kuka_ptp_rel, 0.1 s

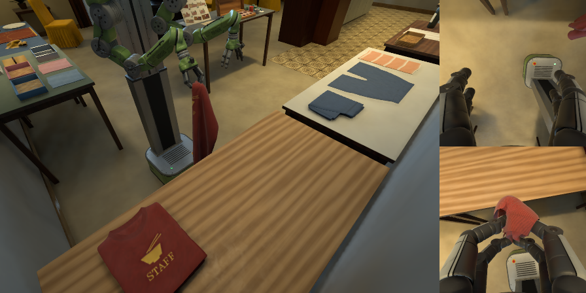R joints -35 -28 71 85 118 125 -96, 481 -8 1127, 53 0 -85, -14 -99 -9, 4, tips 20 -11 145, 18 8 143, -18 7 143, -18 -8 143. L joints 38 -42 95 63 70 -159 122, 346 401 1087, 0 0 -100, 0 -100 0, 126, tips 18 74 147, 18 -74 147, -18 -74 147, -18 74 147. Torso joints 845. Base. Camera 1293 -610 1694, -52 48 -71, 69 72 -2

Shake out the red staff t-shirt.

R: PTP_REL {A1 -0.01, A2 0.28, A3 3.00, A4 -1.73, A5 -1.97, A6 2.68, A7 -2.33}
R: GRIP(0.4)
L: PTP_REL {A1 -0.12, A2 -0.10, A3 0.41, A4 -0.25, A5 0.11, A6 -0.16, A7 0.25}
SET_torso({t1 -1.3})
